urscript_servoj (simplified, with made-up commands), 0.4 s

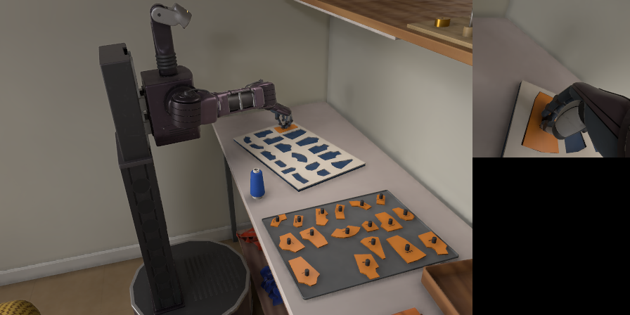R joints 83 -17 -108 64 50 -80 107, 529 181 27, 6 -1 -100, 96 -26 6, 4, tips 12 29 104, 20 45 105, 5 46 105, -9 36 47, -19 36 43. Torso joints 569. Base. Camera -91 -1298 782, 22 84 -49, 95 -30 -8
servoj([1.4496, -0.2946, -1.8910, 1.1092, 0.8751, -1.4038, 1.8607])
rq_move(243)
set_thumb([0.012, 0.029, 0.104])
set_index([0.020, 0.045, 0.105])
set_middle([0.005, 0.046, 0.105])
set_ring([-0.009, 0.036, 0.047])
set_little([-0.019, 0.036, 0.043])
set_torso([0.569])
set_base([0.000, 0.000, 0.0000])

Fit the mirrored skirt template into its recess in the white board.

rq_move(182)
set_thumb([0.012, 0.018, 0.104])
set_index([0.020, 0.061, 0.106])
set_middle([0.005, 0.059, 0.106])
set_ring([-0.009, 0.034, 0.049])
set_little([-0.018, 0.034, 0.045])
